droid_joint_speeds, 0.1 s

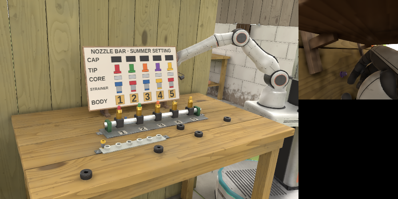R joints 13 42 75 50 39 -128, 871 -82 31, 44 -20 -88, 59 80 12, 11, tips 24 44 155, 25 89 156, 9 62 106, -14 57 94, -30 55 85. Torso joints 426. Base. Camera 1188 1381 467, -22 -93 -29, -98 21 5

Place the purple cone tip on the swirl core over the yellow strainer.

[-0.05, 0.20, -0.34, -0.34, 0.13, 0.36, 0.92, 0.000, 0.000, 0.000, 0.000, 0.000, 0.000, 0.000, 0.000, 0.000, 0.000, 0.000, 0.000, 0.000, 0.000, 0.000, 0.000, 0.000, 0.000, 0.00]
